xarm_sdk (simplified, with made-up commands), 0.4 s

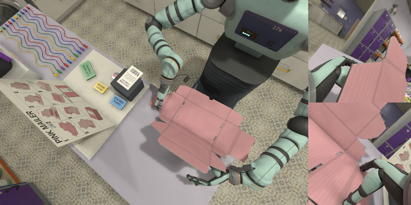R 500 -193 862, 3 6 -100, 100 4 3, 81, tips 12 -10 103, 18 89 104, 3 91 104. L 663 85 948, -1 -99 -12, -100 0 9, 81, tips 12 10 103, 18 -89 104, 3 -90 105. Base. Camera 698 -23 1591, -21 -26 -94, -61 79 -9
right.set_servo_cartesian([499.5, -192.8, 862.3, 178.1, -3.5, 92.4])
right.set_gripper_position(850)
right.move_thumb(12.1, -10.5, 103.2)
right.move_index(17.8, 89.3, 104.2)
right.move_middle(3.4, 90.8, 103.9)
left.set_servo_cartesian([663.3, 84.9, 948.2, 143.9, -81.2, -54.2])
left.set_gripper_position(850)
left.move_thumb(12.2, 10.4, 103.2)
left.move_index(17.8, -89.1, 104.2)
left.move_middle(3.1, -89.8, 105.3)
base.move(0.0, 0.0, 0.0)

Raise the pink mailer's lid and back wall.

right.set_servo_cartesian([499.4, -191.3, 854.1, 178.8, -3.5, 92.5])
right.move_thumb(12.6, -10.3, 103.3)
right.move_index(17.8, 89.0, 104.3)
right.move_middle(3.2, 88.7, 105.9)
left.set_servo_cartesian([599.6, 76.1, 962.4, 168.2, -76.4, -84.9])
left.move_thumb(12.7, 11.2, 103.5)
left.move_index(17.8, -89.0, 104.3)
left.move_middle(2.6, -90.3, 105.3)
base.move(0.0, 0.1, 0.0)
